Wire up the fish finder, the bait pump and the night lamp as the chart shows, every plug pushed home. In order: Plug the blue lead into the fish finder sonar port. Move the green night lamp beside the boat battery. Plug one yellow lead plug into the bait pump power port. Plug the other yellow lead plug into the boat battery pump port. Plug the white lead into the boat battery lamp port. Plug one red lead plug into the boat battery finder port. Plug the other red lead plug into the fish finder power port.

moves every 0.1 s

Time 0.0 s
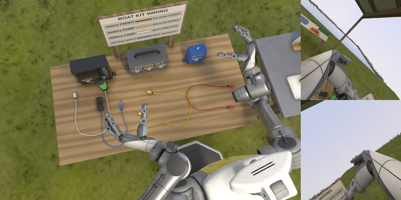C575 R580705367417508555548462579104t509490633i525612635m507613635r489613631e646790328 L479673285475517595597497526104t509510633i525388635m506387635r489387631e467665178

R501499499 L501499499
R501497499 L501497499
R501491499e500492499 L501491499e501490501
R501483499e501484498 L501482499e500481501
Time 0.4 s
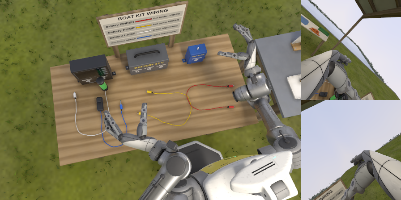C575 R580703367417508555548462579104t509490633i525612635m507613635r489613631e645789329 L479672286475517595597497526104t509510633i525388635m506387635r489387631e467664178

R502476499e500477500 L502475498e500476501
R502472498e498474504 L502472498e501477500
R501473499e498475504 L501473499e502478500
R501478499e500479500 L501478499e501478501
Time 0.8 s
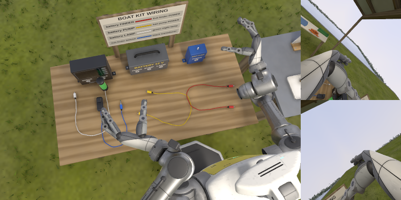C575 R580691367417508555548462579104t509490633i525612635m507613635r489613631e645778330 L479660285475517595596497526104t509510633i525388635m506387635r489387631e467655177

R501479499e500480499 L501479499e500478501
R501478499e500479499 L501479499e500478501
R501480499e501481498 L501480499e500478501
R501485499e504486494 L502485498e500479502
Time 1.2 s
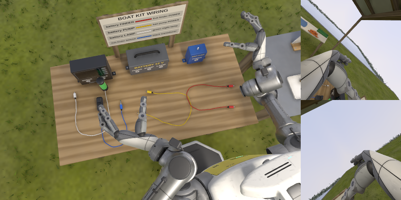C575 R580684367417508555548462579104t509490633i525612635m507613635r489613631e645769329 L479652286475517595597497526104t509510633i525388635m506387635r489387631e467646177

hold
hold
hold
hold
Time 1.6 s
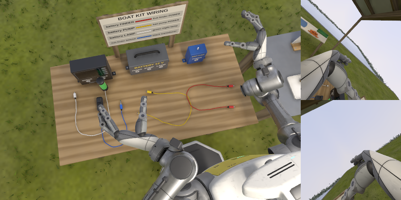C575 R580682367417508555548462579104t509490633i525612635m507613635r489613631e646768328 L479651285475517595596497526104t509510633i525388635m506387635r489387631e467643178

hold
L501499499
L502501500500501499500
L503505503501503496500
L505510507502505491500e495504503
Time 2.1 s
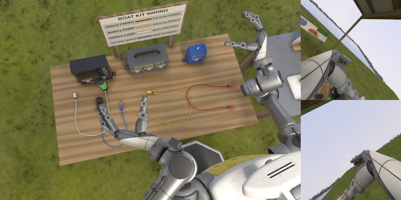C575 R580682367417508555548462579104t509490633i525612635m507613635r489613631e646768328 L480652286477517596597495524104t509510633i525388635m506387635r489387631e466644178

L508516511502508486500e492506503
L512522513502510482500e488510504
L517526515503513476500e483514506
L522529516504514470500e480518507
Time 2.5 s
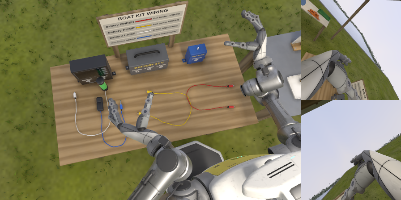C575 R580682367417508555548462579104t509490633i525612635m507613635r489613631e646768328 L484660291491517598596473513104t509510633i525388635m506387635r489387631e462647180

L527529516505515464500e477523509
L533528515505515458500e475527510
L538524513505515452500e474530511
L541518511504514446500e473535512
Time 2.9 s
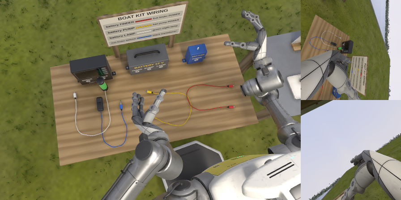C575 R580682367417508555548462579104t509490633i525612635m507613635r489613631e646768328 L499672300521503598560420489104t509510633i525388635m506387635r489387631e453657183

L543509508503513440500e472539513
L540499505502512435500
L534488503500511430500
L524478502498509426500e476551515
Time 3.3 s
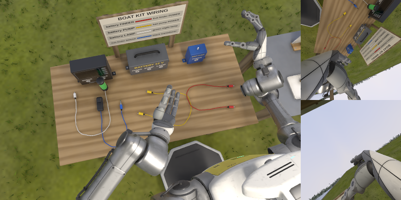C575 R580682367417508555548462579104t509490633i525612635m507613635r489613631e646768328 L514673303526478594482403483104t509510633i525388635m506387635r489387631e443672188

L510471503496507423500e478554516
L495467505494507421500e481557517
L476469508493506419500
L459475512492505418500
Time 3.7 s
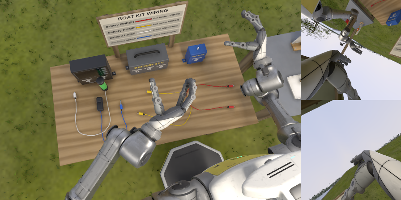C575 R580682367417508555548462579104t509490633i525612635m507613635r489613631e646768328 L512659306497471596401490493104t509510633i525388635m506387635r489387631e436692193

L444486516492504417500e491565518
L433501520492502418500
L427519521492499420500e500561514
L425539522492496423500e504558513
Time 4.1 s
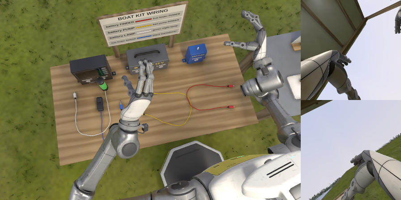C575 R579682367417508555548462579104t509490633i525612635m507613635r489613631e646768328 L484660314481501598454588490104t509510633i525388635m506387635r489387631e434717199

L429556521493493427500e507554513
L437572518493490431500e510551513
L447583514492487436500e512547512
L459590509490485442500e514543512
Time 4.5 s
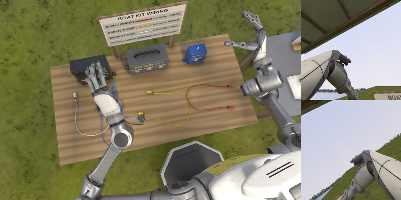C575 R579682367417508555548462579104t509490633i525612635m507613635r489613631e646768328 L456690322486530594552583481104t509510633i525388635m506387635r489387631e438739203

L472593503489484447500e515539511
L485591497489483454500e515535511
L494585492488483460500e514531510
L501577489488484466500e514527510
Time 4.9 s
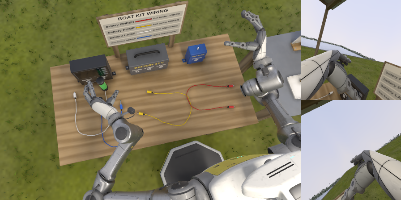C575 R580682367417508555548462579104t509490633i525612635m507613635r489613631e646768328 L448729321495550586596527490104t509510633i525388635m506387635r489387631e445755205

L507567488488485472500e513523509
L510556487488487478500e512518509
L511545487490490482500e510514508
L511534489492492487500e507512506
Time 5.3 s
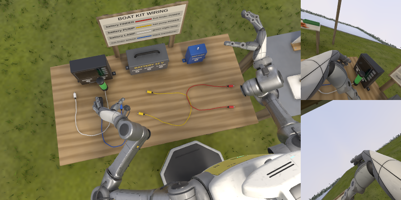C575 R580682367417508555548462579104t509490633i525612635m507613635r489613631e646768328 L451754316499563578599492507104t509510633i525388635m506387635r489387631e450763207

L509523492494494491500e505508506
L505512495496497495500
hold
hold
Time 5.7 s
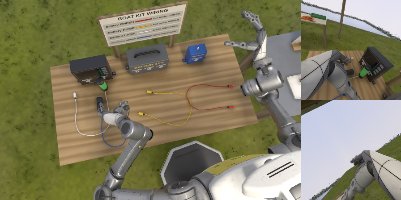C575 R580682367417508555548462579104t509490633i525612635m507613635r489613631e646768328 L453762314501567574598484513104t509510633i525388635m506387635r489387631e452766207

hold
hold
L502499499
L503498499
hold
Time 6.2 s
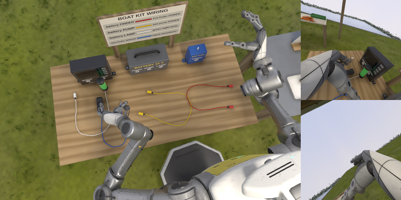C575 R580682367417508555548462579104t509490633i525612635m507613635r489613631e646768328 L453761314501568574598484513104t509510633i525388635m506387635r489387631e452766208

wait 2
Lm500501500
Li497500500m499516499r500509501
Li494500500m498543486r499540495
Li493500500m500558462r500566467
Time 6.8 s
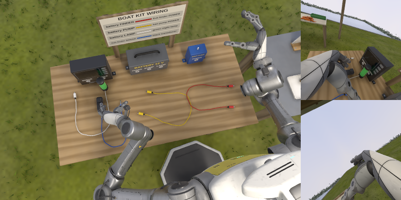C575 R580682367417508555548462579104t509490633i525612635m507613635r489613631e646768328 L454761314501568574598484513095t509510633i522388635m505409632r488403632e452766208

Li495500500m501544450r500554446
Li497500500m502520463r502525453
Lr501503474
Lm500501495
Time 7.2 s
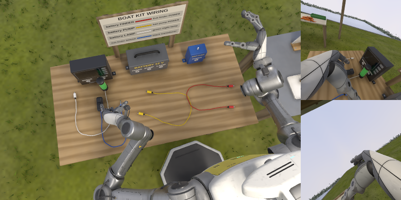C575 R580682367417508555548462579104t509490633i525612635m507613635r489613631e646768328 L454761314501568574598484513073t509510633i516388634m506453582r489457576e452766208

Lm500500498r500500496
L503504498500499501500t501495501i500503501r500500498
L506514495502497503500t501491501i500507501
L510526492503495504500t502489500i500509500
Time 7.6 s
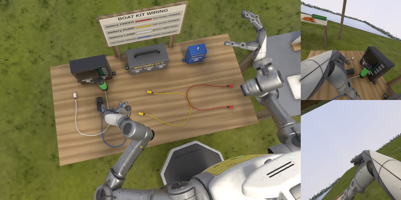C575 R580682367417508555548462579104t509490633i525612635m507613635r489613631e646768328 L454764313498567574598486515066t509505634i516393636m506453580r489457572e453768207

L514538489503493506500t502490500i500510500e520522487
L517545488502492507500t502491499i500509499e525526489
L518548488499492507500t502491495i500510495e536534492
L516548492495493505500t503490492i500510492e536532499
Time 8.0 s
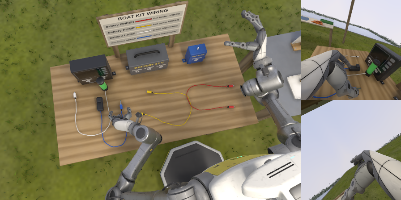C575 R580682367417508555548462579104t509490633i525612635m507613635r489613631e645768328 L460782308484565574597495525045t512491633i516407634m506453580r489456571e465779201

L513547497492494503500t503490490i500510490e526522506
L508541503491495501500t502490493i500509493e515513511
L501531508493497500500t502490496i501509496e508507513
L498518508496499499500i501509499
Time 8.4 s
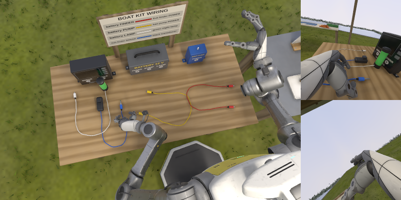C575 R580682367417508555548462579104t509490633i525612635m507613635r489613631e646768328 L463798308478572566595500532028t515480623i517419624m506453580r489457571e473786205

L499507504t501496500i501505500
Lt500497500i500503500
Lt500500501
Lt499497499i501509498m500500499r500500499
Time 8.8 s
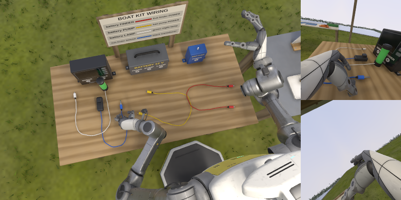C575 R580682367417508555548462579104t509490633i525612635m507613635r489613631e646768328 L462802310478573564595500532018t516474622i517426624m506453580r489456571e473786206

L498501502499502500500t500499500i500501500m500499500r501500500
L494506508498506500500t501493499i501505499m500500499r500500499
L490510513498508499500t500499500i499497501m500500501r500500501
L488513515498509499500e486489502
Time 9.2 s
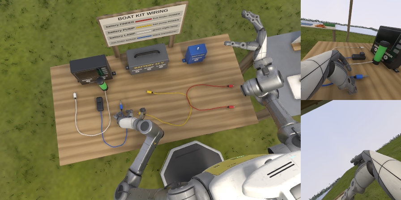C575 R580682367417508555548462579104t509490633i525612635m507613635r489613631e646768328 L461804313482575564596501527013t516470622i518430623m507453579r489456571e471784206

L489513516498509499500
L492513514498507499500i500499500
L496512510499504500500
L499510507
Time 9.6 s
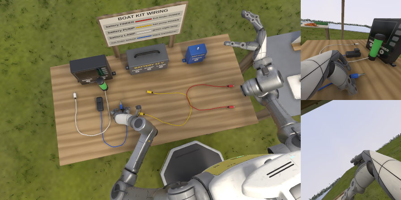C575 R580682367417508555548462579104t509490633i525612635m507613635r489613631e646768328 L456810319489577563599500517015t516472622i518427624m507453580r489456572e467782207

L500506504
hold
hold
hold
L501500500
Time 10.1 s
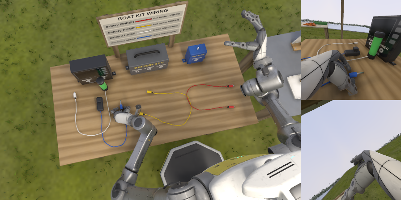C575 R580682367417508555548462579104t509490633i525612635m507613635r489613631e646768328 L456813321490577563599500516015t516472622i518427624m507453580r489456572e468782208

L501501500
L501502500
L501503499
L501503499
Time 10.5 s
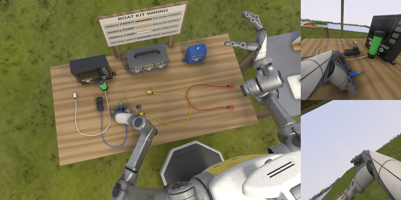C575 R580682367417508555548462579104t509490633i525612635m507613635r489613631e646768328 L456814321490576564599500516015t516471622i518427624m507453580r489456572e468783208

L500505499
L500499499
Lt500501501
Lt500501501
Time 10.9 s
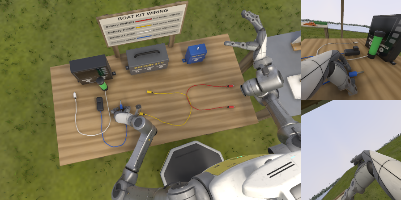C575 R580682367417508555548462579104t509490633i525612635m507613635r489613631e646768328 L456813321490577563599500516015t516472622i518427624m507453580r489456572e468783208

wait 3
L501501499
L501502499t500499500i500502500
Lt501496500i501505500
L500502499
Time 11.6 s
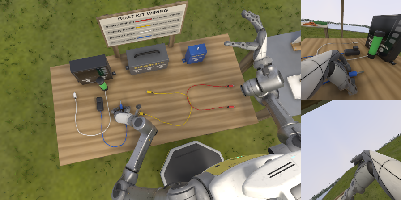C575 R580682367417508555548462579104t509490633i525612635m507613635r489613631e646768328 L456814321490577564599500516014t516471622i518428624m507453580r489456572e469783208

Lt500496500i500505500
Lt501496501i500505500
Li500505500
Lt500496500i500505500
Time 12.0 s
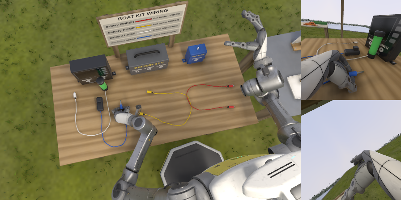C575 R580682367417508555548462579104t509490633i525612635m507613635r489613631e646768328 L456814321490577564599500516006t517466622i519435624m507453580r489456572e469783208

Lt501496500i501505500
Lt501496500i501505500
Lt500495499i501506498r500500499
Lt502483494i503517490m500500497r500500497
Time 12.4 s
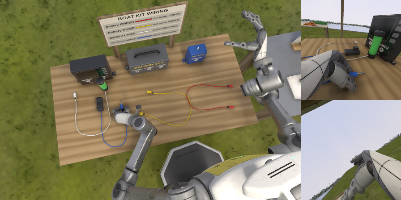C575 R580682367417508555548462579104t509490633i525612635m507613635r489613631e646768328 L456814321490577564599500516003t517465622i519438624m507453580r489456572e468783208

Lt503472488i505526482
Lt503469486i506528480m500500496r500500497
Lt503470486i506527481m500500497r500500497
Lt503471486m500500497r500500497
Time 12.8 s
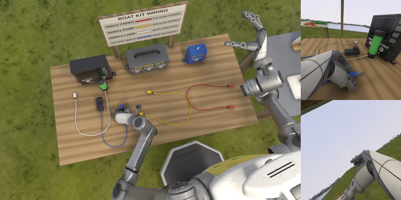C575 R580682367417508555548462579104t509490633i525612635m507613635r489613631e646768328 L456814321490577563599500516000t518463621i519439623m507453576r489456568e469783208

Lt503471486m500500497r500500497
Lt503471486m500500497r500500497
L500499499t503471486m500500497r500499497
L500490499500500500500t503471486m500500497r500499497
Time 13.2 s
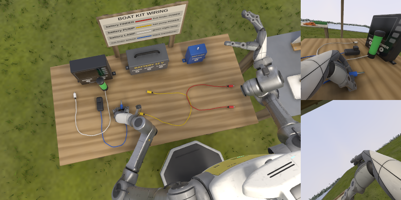C575 R580682367417508555548462579104t509490633i525612635m507613635r489613631e646768328 L456814321490577563599500516001t518463621i519439623m507453572r489456564e469783208

L500477498500500499500t503471486m500500497
L501463496502499496500t503475490i505523485m500499497r500499498e491493502
L501455492504498493500t502480493i504519489m500499497r500499498e490491500
L495456488505496489500t501483494i503516491e491491495
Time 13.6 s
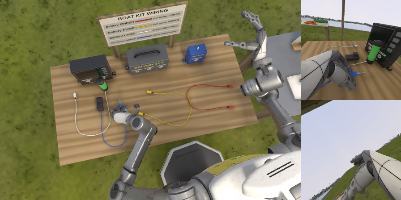C575 R580682367417508555548462579104t509490633i525612635m507613635r489613631e646768328 L456801319493575565598494517001t517463622i519439623m507452568r489455561e466780208

L485463486506495485500t502480492i504519489m500499499r499499499e491491491
L473476487505495483500t502477490i504521486e490490488
L464486488503495482500t503474488i504524484r500499500e489489487
L458492488502495482500t503472487i505526482e489487488
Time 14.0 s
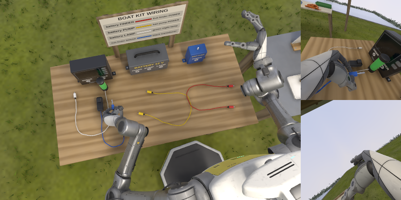C575 R580682367417508555548462579104t509490633i525612635m507613635r489613631e646768328 L446790314506571571592469523001t517463621i520439623m507451567r489454560e462776202

L455496489502496482500t504470486i506527481e489487489
L453499494502496482500t504470486e489487496
L455503500502496482500t503471486e489489506
L458508511502497482500t503471486
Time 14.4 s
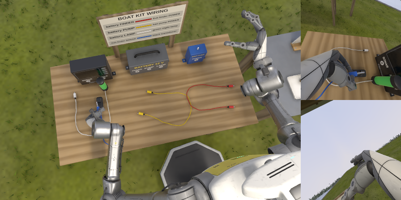C575 R580682367417508555548462579104t509490633i525612635m507613635r489613631e646768328 L427790312521564574579444527001t518463621i519439623m507451567r489453560e457771200

L463513524501499483500t503471486
L474518537500500486500t503471486
L484520544499501489500t503471486
L490521547499501492500t503471486
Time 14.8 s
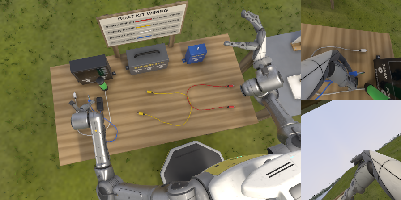C575 R579682367417508555548462579104t509490633i525612635m507613635r489613631e646768328 L415797326535557574564427526001t518463621i519439623m507451567r489453560e454768217

L492519544499501494500t503471486
L495515536t503471486
L496510527t503471486
L499505515t503471486
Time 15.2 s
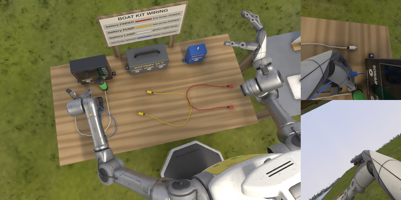C575 R579682367417508555548462579104t509490633i525612635m507613635r489613631e645768328 L412804342540555573559423525001t518463621i519439623m507451567r489453560e455766235

Lt503471486
Lt503473487i506525483
Lt502478491i504521487r500499499
Lt501483494i503516491m500499499
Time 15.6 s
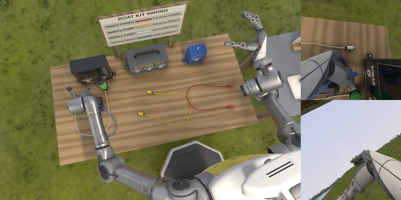C575 R580682367417508555548462579104t509490633i525612635m507613635r489613631e646768328 L411804343539556573560424526001t518463621i519439623m507451567r489453560e455766237

L502499500500500500500t501487495i502513493
Lt501487495
Lt501486495m500501501r500501501
Lt501486495
L501499499t501486495
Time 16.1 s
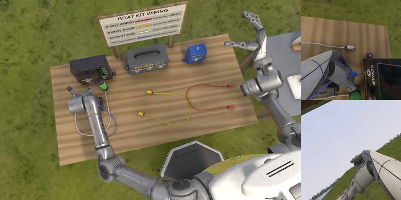C575 R580682367417508555548462579104t509490633i525612635m507613635r489613631e646768328 L412804344539556573560424526002t517464622i519439623m507451567r489453560e455766237

L501499500501501500500t501486495
L500499502503502500500t501486495
L499499504503503501500t501486495
L499499504503503501500t501486495
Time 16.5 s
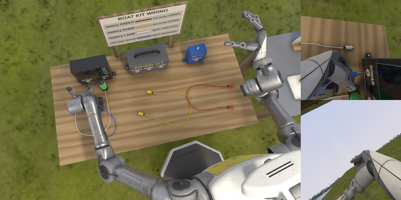C575 R580682367417508555548462579104t509490633i525612635m507613635r489613631e646768328 L411804344540554574560424523002t517464622i519439623m507452567r489453560e455765237

L500499504t501486495
L500499504t501486495
L501499504t501486495
L500499504t501486495
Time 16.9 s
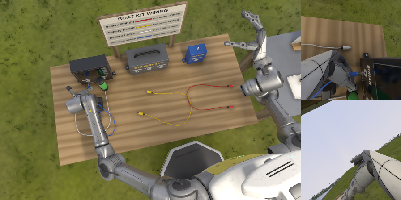C575 R580682367417508555548462579104t509490633i525612635m507613635r489613631e646768328 L411805346542552574561423520002t517464622i519439623m507452567r489453560e455765239

L500498505t501486495
L500497505t501486495
L500498504t501486495
L500499504t501486495
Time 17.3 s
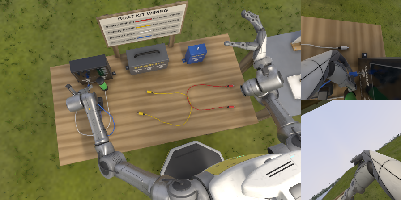C575 R580682367417508555548462579104t509490633i525612635m507613635r489613631e646768328 L410805349542553574561423520002t517464622i519439623m507452567r489453560e456764242

L500499504t501486495
L500498505t501486495
L500498505t501484494i503514492
L501499506t502481493i504517491
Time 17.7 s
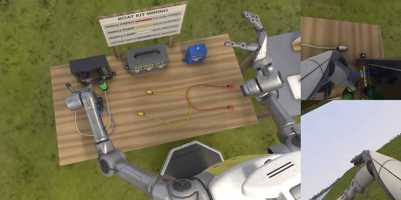C575 R580682366417508555548462579104t509490633i525612635m507613635r489613631e645768328 L410804350542552574561423520002t517464621i519439623m507452567r489453560e456763244

L501499506t502478491i504520488
L501499505t503475489i505522486
L501498504t503472488i506524484
L500499504t503470486i506527482
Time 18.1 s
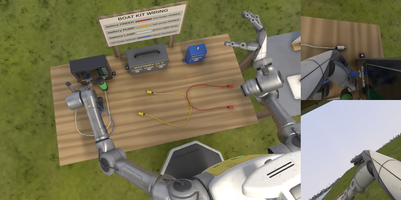C575 R580682367417508555548462579104t509490633i525612635m507613635r489613631e646768328 L409805352542553574561423520002t517463621i519439623m507452567r489453560e456763245

L500499505t503470486
L500499507t503470486
L500499508t503470486i506526482
L499499509t503470486
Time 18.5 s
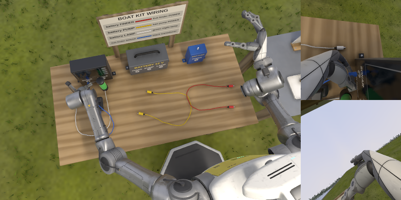C575 R580682366417508555548462579104t509490633i525612635m507613635r489613631e646768328 L409804352542553574561423520002t517464621i519440623m507452567r489453560e456762247

L499499510t503470486
L499498509t503470486
L500498508t503470486
L500499507t503470487
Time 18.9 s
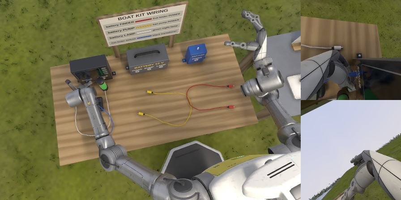C575 R580682367417508555548462579104t509490633i525612635m507613635r489613631e646768328 L409805355542553574561424520002t517464621i519440623m507452567r489453560e457761249

L499499508t503470487
Lt503470487
Lt503470486i506526482
Lt504470486
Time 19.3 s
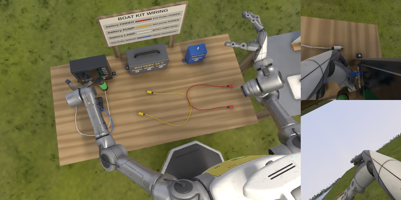C575 R580682366417508555548462579104t509490633i525612635m507613635r489613631e646768328 L409805355542553574561424520002t517464621i519440622m507452567r489453560e457761250

L500500501t504469486
L501499501t504469486
Lt504470486
Lt504470486
